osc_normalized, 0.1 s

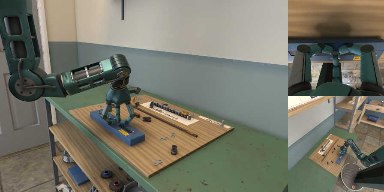R 361 -50 38, 0 0 -100, -49 -87 0, 21, tips 0 -19 136, 15 9 136, -17 10 136. Base. Camera -4 -648 368, 60 74 -30, 78 -62 3

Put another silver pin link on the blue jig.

[0.000, 0.000, 0.000, 0.000, 0.000, 0.000, 0.66, 0.000, 0.000, 0.000, 0.000, 0.000, 0.000, -0.009, 0.005, 0.004, 0.000, 0.000, 0.000]
